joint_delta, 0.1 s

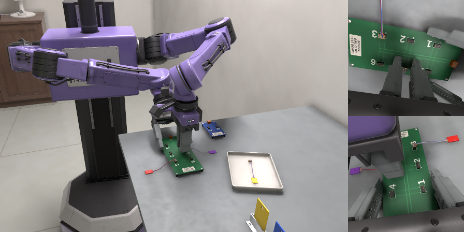R joints 102 -22 76 73 26 93 70, 501 234 21, 77 8 -63, 11 -99 0, 79. L joints 123 47 57 94 82 98 -75, 534 253 31, -1 0 -100, -99 -12 1, 17. Torso joints 562. Camera 1236 74 519, -86 18 -48, 20 98 1

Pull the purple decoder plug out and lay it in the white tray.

R488498497491507493497490 L493500500497501493501500
